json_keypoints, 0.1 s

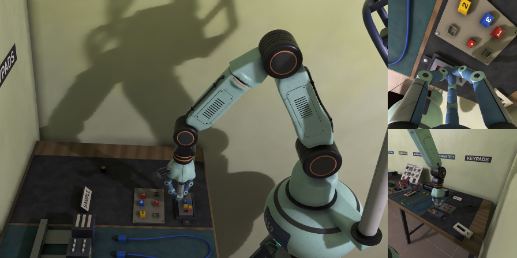R 358 -145 909, 1 0 -100, -33 -94 0, 0, tips 0 -10 147, 7 3 146, -6 3 146. Base. Camera 841 827 1883, -39 -74 -55, -91 40 11
{"arm": {"points": [357.4, -145.1, 1029.3, 361.6, -135.6, 909.3, 354.9, -154.6, 909.3], "thumb": [0.0, -9.9, 146.9], "index": [7.1, 2.8, 146.2], "middle": [-6.1, 2.7, 146.3]}, "base": [0.0, 0.0, 0.000]}

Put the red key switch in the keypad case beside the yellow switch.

{"arm": {"points": [400.2, -169.8, 1032.3, 407.7, -150.3, 912.4, 394.4, -189.3, 912.3], "thumb": [0.0, -19.2, 146.7], "index": [15.9, 9.2, 146.4], "middle": [-15.8, 9.2, 146.6]}, "base": [-0.1, -0.1, 0.000]}
